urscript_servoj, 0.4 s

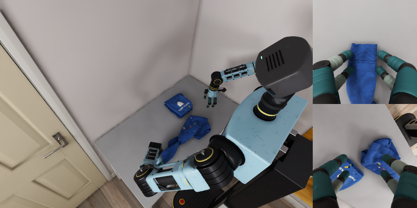R joints 62 76 -95 110 71 -62 -100, 378 -347 212, 0 0 -100, -76 65 0, 66, tips 19 -41 131, 19 41 131, -19 41 131, -19 -41 131. L joints 40 35 -93 75 -128 52 56, 378 192 23, 0 0 -100, 100 1 0, 46, tips 19 31 131, 19 -31 131, -19 -31 131, -19 31 131. Torso joints 940. Base. Camera 52 480 1146, 47 -44 -76, -70 -72 -2
servoj([1.0846, 1.3217, -1.6643, 1.9225, 1.2335, -1.0872, -1.7419]) # right
rq_move(105) # right
set_thumb([0.019, -0.041, 0.131]) # right
set_index([0.019, 0.041, 0.131]) # right
set_middle([-0.019, 0.041, 0.131]) # right
set_ring([-0.019, -0.041, 0.131]) # right
servoj([0.7022, 0.6043, -1.6178, 1.3094, -2.2346, 0.9095, 0.9696]) # left
rq_move(150) # left
set_thumb([0.019, 0.031, 0.131]) # left
set_index([0.019, -0.031, 0.131]) # left
set_middle([-0.019, -0.031, 0.131]) # left
set_ring([-0.019, 0.031, 0.131]) # left
set_torso([0.940])
set_base([0.000, 0.000, 0.0000])

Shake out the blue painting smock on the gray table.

rq_move(104) # right
set_index([0.019, 0.042, 0.131]) # right
servoj([0.6975, 0.5998, -1.6188, 1.2999, -2.2364, 0.9030, 0.9684]) # left
rq_move(148) # left
set_thumb([0.019, 0.032, 0.131]) # left
set_base([0.000, 0.000, -0.0001])
